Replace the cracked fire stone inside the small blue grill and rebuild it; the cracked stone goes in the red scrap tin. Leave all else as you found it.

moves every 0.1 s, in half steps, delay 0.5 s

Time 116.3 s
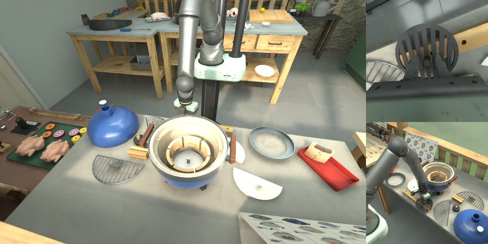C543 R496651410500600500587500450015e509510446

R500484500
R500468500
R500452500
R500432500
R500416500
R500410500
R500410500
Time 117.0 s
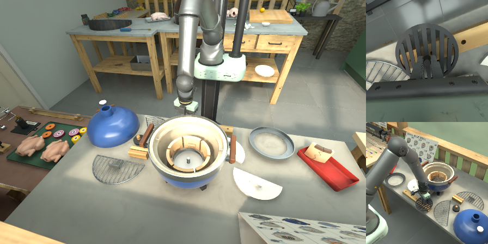C543 R496648410500600500587500450015e509508448

R500410500
R500414498
R500426484500498500500
R500440468500496500500
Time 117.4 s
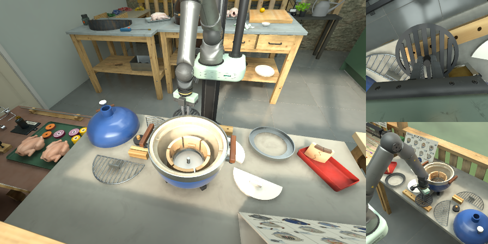C543 R496633410500600500587500450015e513497458

R501452439500492500500
R500462415500490500500
R502476399500488500500
R503486393500486500500
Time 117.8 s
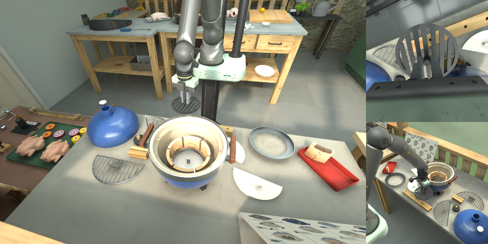C543 R496612409500600500587500451015e518490469

R501496393498486500500
R501506391498488500500
R501518393498488500500
R503528395498488500500
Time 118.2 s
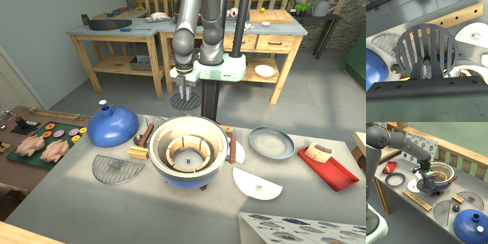C543 R496605395500600501590500456015e517493462

R502540403498488500500
R501552411498488500500
R500560434
R499560460500496500500
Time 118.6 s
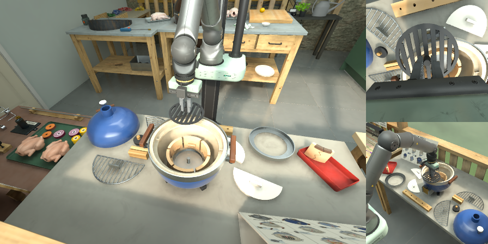C543 R497605371500600501594500465015e515507447

R500544480
R499528492
R500510500
R500502502
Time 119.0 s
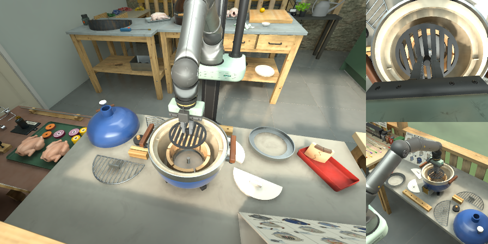C543 R497615350500600500596500474015e514526432

R500498500
hold
R500498500
R500506500498498502500
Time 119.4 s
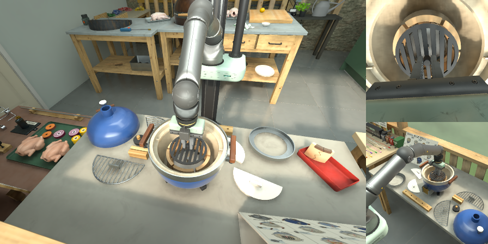C543 R497624346500600501597500475015e514533429

R498514500
R500520502500500500500
R500526500
R500528500
R500526500
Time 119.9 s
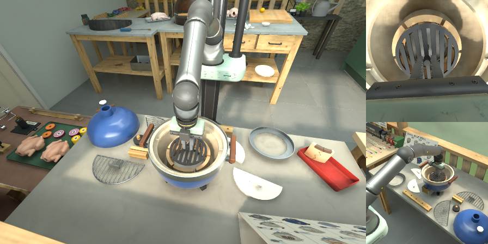C543 R497625346500600500597500475015e514533429

R500522502
R500518500
R500512500
R500508500
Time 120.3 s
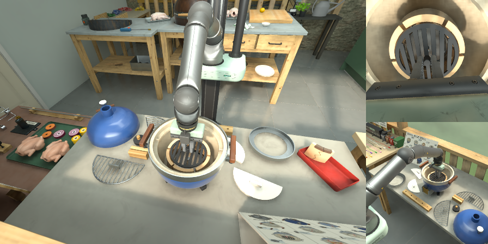C543 R497630346500600500597500475015e513536428

R500504500
hold
hold
R498500500500500500521
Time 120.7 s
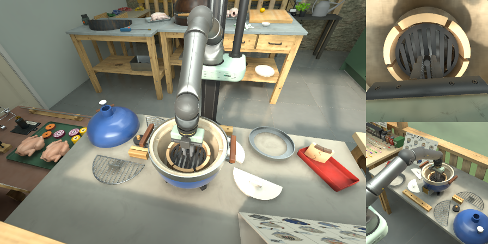C543 R497636346500600500597500475015e513538427

hold
R500502502
hold
R500498500
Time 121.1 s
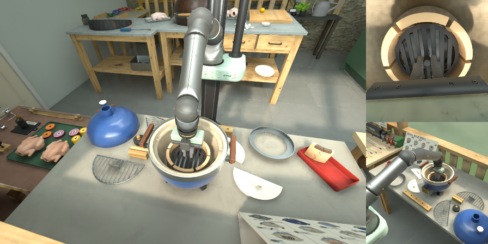C543 R497637346500600500597500475015e513539426

R500488500
R500476500
R502456502
R508434501500498500500
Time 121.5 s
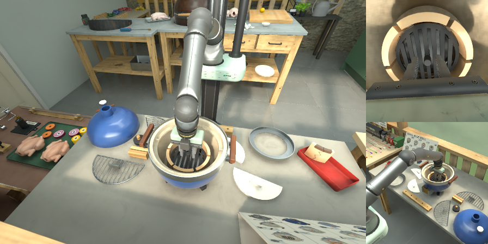C543 R497637346500600500597500475036e513539427

R527420505500492500500
R548416510500486500477
R570424515500480500500e526440527
R587440519502474500500e530446527
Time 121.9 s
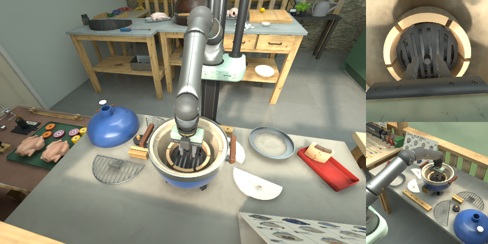C543 R497633346500600500597500475036e513536428

R595458520502472500500
R601470522500470500500
R606484523500470500500
R606496523500470500500
